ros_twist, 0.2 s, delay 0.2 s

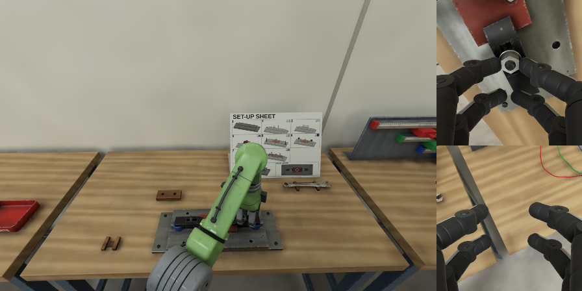R 401 -670 349, 64 -30 -71, -42 -91 0, 39, tips 18 -28 147, 18 28 147, -18 28 146, -18 -28 146. L 508 -114 88, -3 -6 -100, 91 -42 0, 15, tips 19 16 147, 18 -15 146, -18 -10 145, -18 10 145. Base. Camera 121 -5 661, 81 -2 -58, -2 -100 0

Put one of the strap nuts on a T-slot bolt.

right_twist: {linear: {x: 0.000, y: 0.000, z: 0.000}, angular: {x: 0.00, y: 0.00, z: 0.00}}
right_gripper: {position: 0.039}
right_thumb: {thumb_x: 0.000, thumb_y: 0.000, thumb_z: 0.000}
right_index: {index_x: 0.000, index_y: 0.000, index_z: 0.000}
right_middle: {middle_x: 0.000, middle_y: 0.000, middle_z: 0.000}
right_ring: {ring_x: 0.000, ring_y: 0.000, ring_z: 0.000}
left_twist: {linear: {x: 0.002, y: -0.001, z: -0.001}, angular: {x: 0.00, y: 0.00, z: 0.00}}
left_gripper: {position: 0.026}
left_thumb: {thumb_x: 0.000, thumb_y: 0.018, thumb_z: -0.001}
left_index: {index_x: 0.000, index_y: -0.008, index_z: 0.000}
left_middle: {middle_x: 0.000, middle_y: -0.026, middle_z: 0.003}
left_ring: {ring_x: 0.000, ring_y: 0.026, ring_z: 0.003}
cmd_vel: {linear: {x: 0.000, y: 0.000}, angular: {z: 0.00}}
